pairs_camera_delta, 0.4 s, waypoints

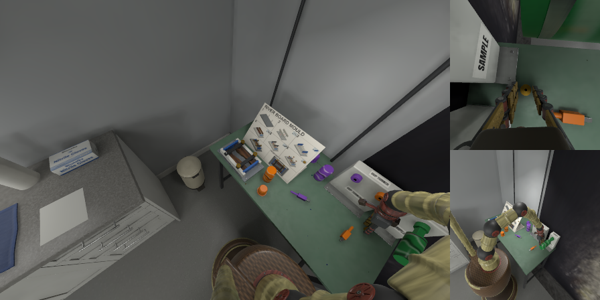R 724 393 754, 21 72 66, -72 57 -39, 35. Base. Camera 878, 0 -55 -83

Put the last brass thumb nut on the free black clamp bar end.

position x=+0 y=+0 z=+0 rotation rx=+0.0 ry=+0.0 rz=-0.1 grip=-35 | base forward=+0 left=+0 turn_left=+0.0
